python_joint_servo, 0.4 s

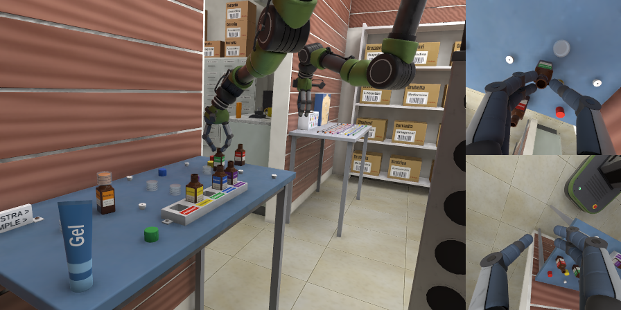R joints 17 3 106 -16 -77 -153, 501 -376 998, -5 5 -100, -70 71 7, 33, tips 0 -25 146, 12 24 146, -12 24 146. L joints -28 33 42 -34 -59 -109, 622 -13 875, -7 -4 -100, 86 49 -8, 18, tips 0 18 145, 12 -17 146, -12 -17 147. Torso joints 781. Base. Camera -155 765 1091, 66 -72 -22, -73 -68 4
right.servo_j([0.296, 0.061, 1.844, -0.285, -1.342, -2.665])
right.gripper.move(0.033)
right.move_thumb(0.000, -0.025, 0.146)
right.move_index(0.012, 0.024, 0.146)
right.move_middle(-0.012, 0.024, 0.146)
left.servo_j([-0.482, 0.580, 0.731, -0.600, -1.032, -1.897])
left.gripper.move(0.018)
left.move_thumb(0.000, 0.018, 0.145)
left.move_index(0.012, -0.017, 0.146)
left.move_middle(-0.012, -0.017, 0.147)
torso.move(0.781)
base.move(0.000, 0.000, 0.000)

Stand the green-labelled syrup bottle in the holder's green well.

right.move_thumb(0.000, -0.026, 0.146)
right.move_index(0.012, 0.025, 0.147)
right.move_middle(-0.012, 0.025, 0.147)
left.servo_j([-0.483, 0.586, 0.708, -0.607, -1.017, -1.884])
left.gripper.move(0.010)
left.move_thumb(0.000, 0.015, 0.145)
left.move_middle(-0.012, -0.013, 0.147)
